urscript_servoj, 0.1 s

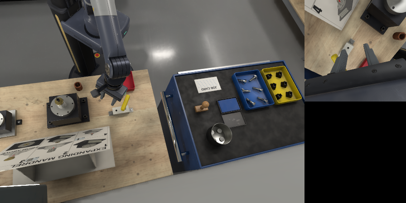R joints 41 35 80 -15 63 -129, 394 -360 169, -11 -21 -97, -99 -7 13, 42. Torso joints 531. Base. Camera 631 -583 936, -9 39 -92, 84 52 14
servoj([0.7147, 0.6045, 1.3946, -0.2681, 1.1002, -2.2535])
rq_move(158)
set_torso([0.531])
set_base([0.000, 0.000, 0.0000])

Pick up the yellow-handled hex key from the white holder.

servoj([0.6888, 0.6411, 1.3453, -0.1293, 1.1329, -2.3709])
